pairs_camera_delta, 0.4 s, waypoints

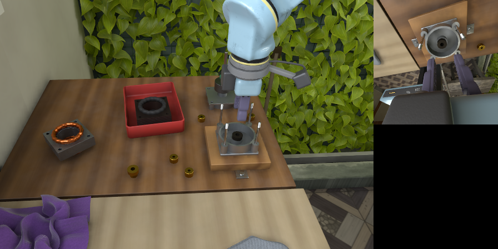R 104 -22 585, 0 78 63, -2 -63 78, 29. Camera 463, 1 -77 -63

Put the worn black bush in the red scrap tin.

position x=+0 y=+44 z=+41 rotation rx=+0.2 ry=+0.2 rz=+0.0
